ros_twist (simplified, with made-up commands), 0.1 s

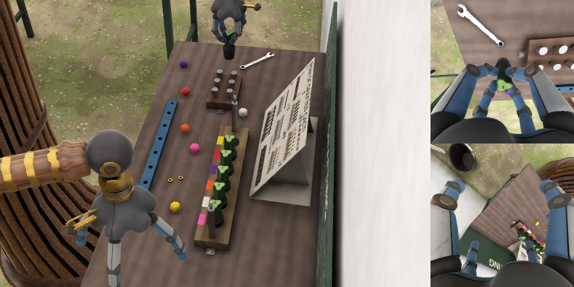R 557 -593 381, 0 0 -100, 0 100 0, 195, tips 0 -110 179, 109 0 179, 0 109 179, -109 0 179. L 592 547 151, 0 0 -100, 65 -76 0, 28, tips 0 23 180, 25 0 179, 0 -24 180, -23 0 179. Base. Camera 859 -1196 1328, -13 69 -71, 99 17 -2

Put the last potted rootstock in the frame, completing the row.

right_twist: {linear: {x: 0.000, y: 0.000, z: 0.000}, angular: {x: 0.00, y: 0.00, z: 0.00}}
right_gripper: {position: 0.195}
right_thumb: {thumb_x: 0.000, thumb_y: 0.000, thumb_z: 0.000}
right_index: {index_x: 0.000, index_y: 0.000, index_z: 0.000}
right_middle: {middle_x: 0.000, middle_y: 0.000, middle_z: 0.000}
right_ring: {ring_x: 0.000, ring_y: 0.000, ring_z: 0.000}
left_twist: {linear: {x: 0.041, y: -0.229, z: 0.087}, angular: {x: -0.01, y: 0.01, z: 0.05}}
left_gripper: {position: 0.013}
left_thumb: {thumb_x: 0.000, thumb_y: 0.000, thumb_z: 0.000}
left_index: {index_x: 0.000, index_y: 0.000, index_z: 0.000}
left_middle: {middle_x: 0.000, middle_y: 0.000, middle_z: 0.000}
left_ring: {ring_x: 0.005, ring_y: -0.009, ring_z: -0.010}
cmd_vel: {linear: {x: 0.000, y: 0.000}, angular: {z: 0.00}}
